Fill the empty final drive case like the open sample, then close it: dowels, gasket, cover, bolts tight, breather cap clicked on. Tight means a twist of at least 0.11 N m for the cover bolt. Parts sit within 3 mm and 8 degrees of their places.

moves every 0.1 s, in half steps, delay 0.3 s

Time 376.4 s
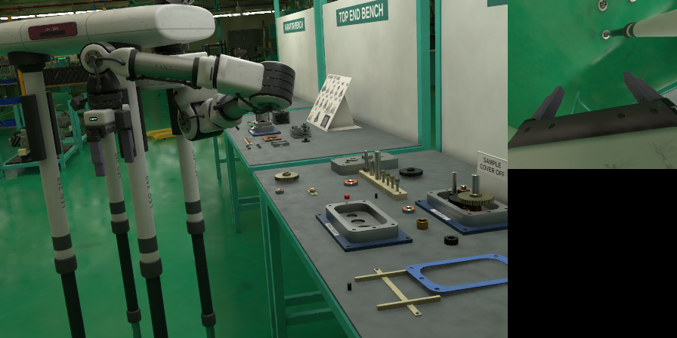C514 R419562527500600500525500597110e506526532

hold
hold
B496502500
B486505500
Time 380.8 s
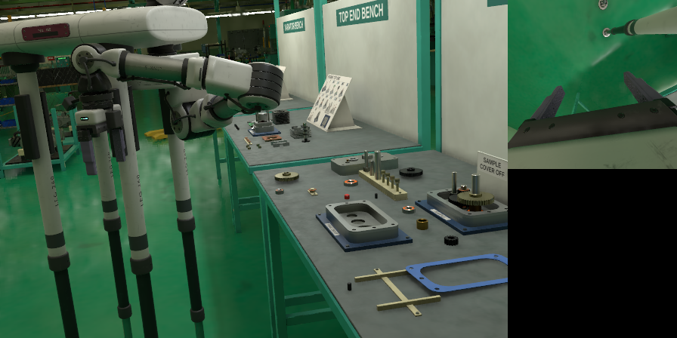C514 R413562532500600500525500597110e500526537

B477514500
B486509500
hold
hold
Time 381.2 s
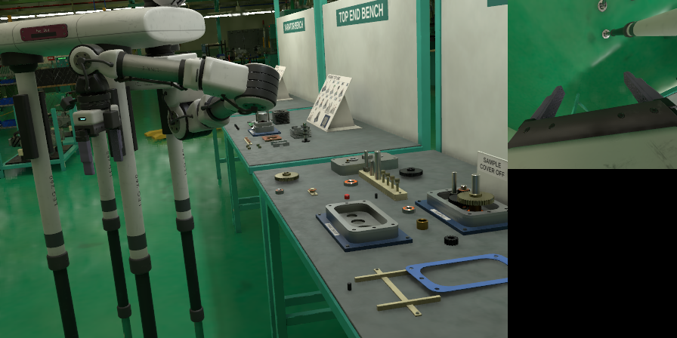C514 R410562535500600500525500597110e497526541

hold
hold
hold
hold
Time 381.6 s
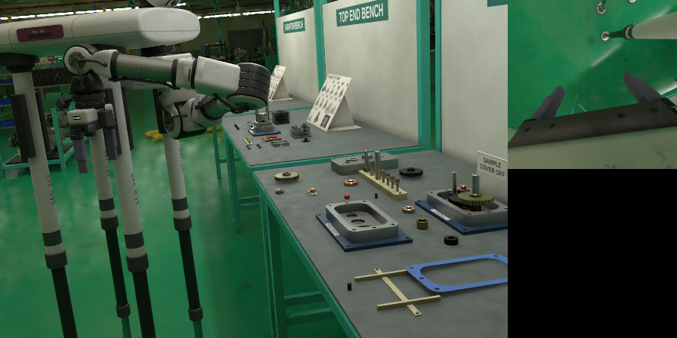C514 R407562539500600500525500597110e494526544

hold
hold
B501498500
B504492500
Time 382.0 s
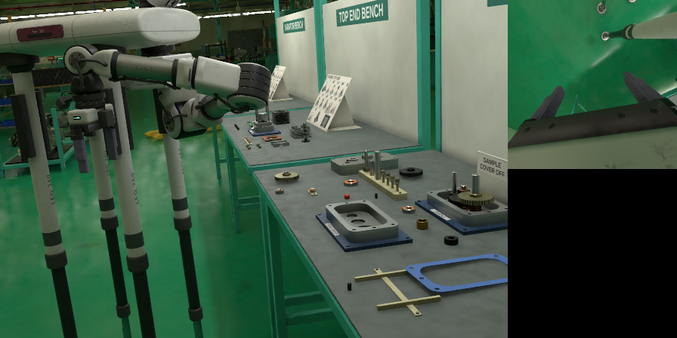C514 R407562539500600500525500597110e494526544

B507484500
B508481500
B507485500
hold
hold
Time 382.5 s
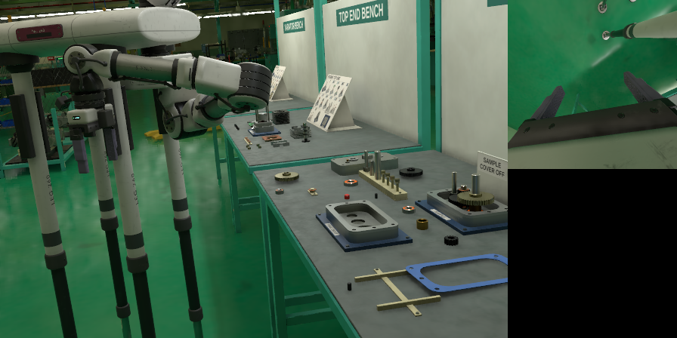C514 R407562534500600500525500597110e495526538

hold
hold
hold
hold
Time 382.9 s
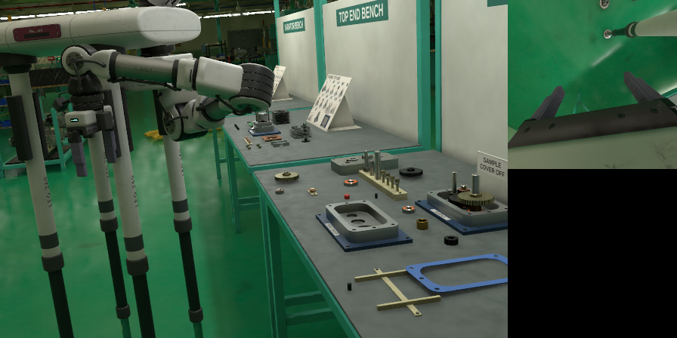C514 R408562531500600500525500597110e495526536

hold
B495503500
B485508500
B478511500
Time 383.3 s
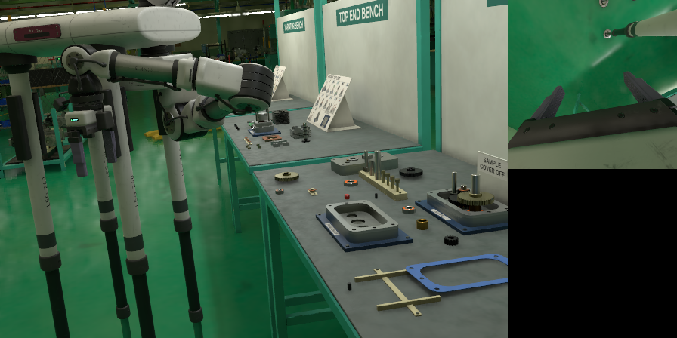C514 R408562531500600500525500597110e495526537

B481510500
hold
hold
hold
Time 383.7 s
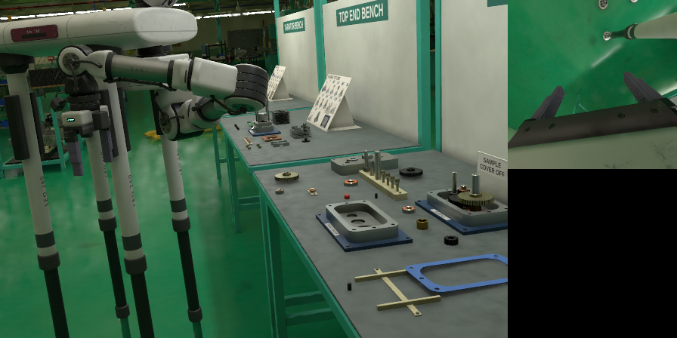C514 R402562536500600500525500597110e489526542

hold
hold
hold
hold
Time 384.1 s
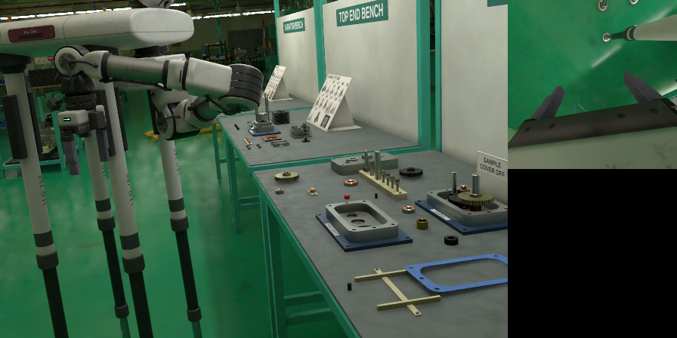C514 R402562537500600500525500597110e489526542

hold
hold
B504497500
B513491500
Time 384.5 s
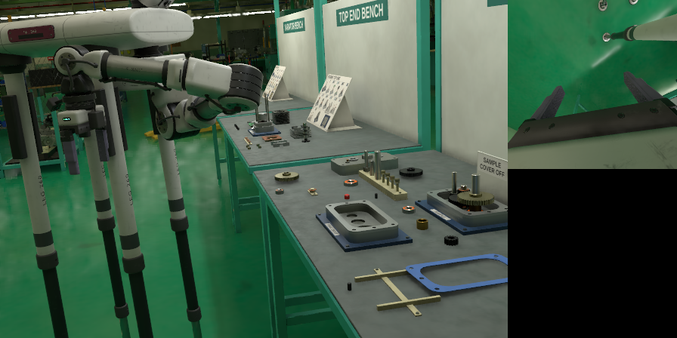C514 R402562537500600500525500597110e489526542

B519486500
B517488500
hold
hold
